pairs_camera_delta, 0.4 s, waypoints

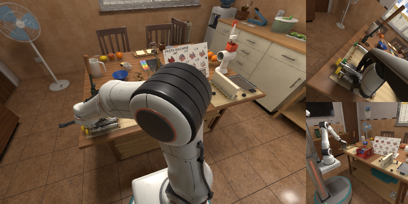R -322 136 755, -1 70 72, -32 -68 66, 14, tips 24 41 154, 25 91 156, 9 62 105, -14 57 94, -30 55 85. Base. Head -18 46. Camera 675, 0 -70 -72

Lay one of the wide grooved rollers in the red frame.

position x=+0 y=+2 z=+2 rotation rx=+0.0 ry=+0.0 rz=+0.1 grip=-2 thumb thumb_x=+0 thumb_y=+3 thumb_z=+1 index index_x=+0 index_y=-1 index_z=+1 middle middle_x=+0 middle_y=+0 middle_z=+0 ring ring_x=+0 ring_y=+0 ring_z=+0 little little_x=+1 little_y=+0 little_z=-1 | base forward=+0 left=+0 turn_left=+0.0 | head pan=+0.1 tilt=+0.0
